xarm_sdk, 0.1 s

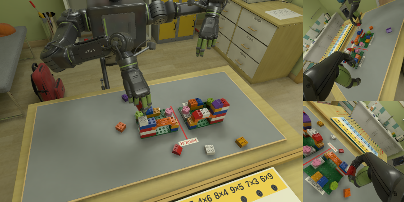R 586 -5 165, -1 0 -100, 97 23 -1, 25, tips 15 29 124, 23 69 126, 6 69 125, -10 43 56, -22 42 51. L 377 321 216, 2 2 -100, -83 56 0, 48, tips 15 -15 125, 24 -78 126, 7 -78 125, -10 -40 66, -22 -39 59. Base. Camera 1061 -101 673, -67 19 -71, 26 97 1
right.set_servo_cartesian([586.3, -4.9, 164.6, -179.4, -0.2, 103.6])
right.set_gripper_position(222)
right.move_thumb(15.2, 28.6, 123.7)
right.move_index(23.0, 68.7, 125.5)
right.move_middle(6.1, 68.6, 125.1)
right.move_ring(-10.4, 42.9, 55.8)
right.move_little(-21.9, 41.7, 50.6)
left.set_servo_cartesian([376.7, 321.4, 215.8, -179.9, 1.5, -124.2])
left.set_gripper_position(426)
left.move_thumb(14.6, -15.1, 124.7)
left.move_index(24.0, -78.1, 125.5)
left.move_middle(6.6, -78.4, 125.5)
left.move_ring(-9.9, -40.2, 65.8)
left.move_little(-21.6, -39.2, 59.5)
base.move(0.0, 0.0, 0.0)

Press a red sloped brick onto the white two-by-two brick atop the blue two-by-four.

right.set_servo_cartesian([585.1, 0.3, 165.4, -179.5, 0.2, 103.6])
right.set_gripper_position(94)
right.move_thumb(18.2, 65.6, 105.7)
right.move_index(20.7, 46.3, 118.2)
right.move_middle(5.3, 48.3, 116.7)
right.move_ring(-10.6, 43.2, 55.6)
right.move_little(-21.5, 41.7, 50.5)
left.set_servo_cartesian([375.5, 326.7, 214.5, -179.6, 1.3, -124.2])
left.set_gripper_position(422)
left.move_thumb(14.7, -15.1, 124.7)
left.move_index(23.9, -77.3, 125.5)
left.move_middle(6.6, -78.4, 125.4)
left.move_ring(-9.9, -39.8, 65.0)
left.move_little(-21.4, -39.3, 59.6)
base.move(-6.0, 42.1, -3.9)
